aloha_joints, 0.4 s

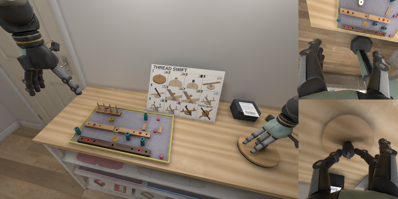R joints 114 58 -132 82 -70 16 3, 545 -479 67, 0 2 -100, -33 94 2, 27, tips 0 -23 144, 23 81 144, 0 21 146, -23 81 144. L joints -15 143 25 103 -76 49 -141, 471 366 355, 0 0 -100, 0 -100 0, 126, tips 0 76 145, 23 -74 147, 0 -74 147, -23 -74 147. Torso joints 728. Base. Camera 140 9 616, 77 9 -64, 11 -99 0
[-0.263, 2.498, 0.435, 1.793, -1.319, 0.856, -2.463, 1.00, 0.000, 0.076, 0.145, 0.023, -0.074, 0.147, 0.000, -0.074, 0.147, -0.023, -0.074, 0.147, 1.991, 1.006, -2.298, 1.439, -1.223, 0.280, 0.060, 0.21, 0.000, -0.023, 0.144, 0.023, 0.081, 0.144, 0.000, 0.021, 0.146, -0.023, 0.081, 0.144, 0.728, 0.000, 0.000, 0.000]

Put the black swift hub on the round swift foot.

[-0.262, 2.499, 0.435, 1.794, -1.319, 0.856, -2.463, 1.00, 0.000, 0.076, 0.145, 0.023, -0.074, 0.147, 0.000, -0.074, 0.147, -0.023, -0.074, 0.147, 1.950, 1.014, -2.259, 1.428, -1.223, 0.259, 0.051, 0.10, 0.000, -0.007, 0.139, 0.023, 0.081, 0.144, 0.000, -0.004, 0.136, -0.023, 0.081, 0.144, 0.729, 0.000, 0.000, 0.000]
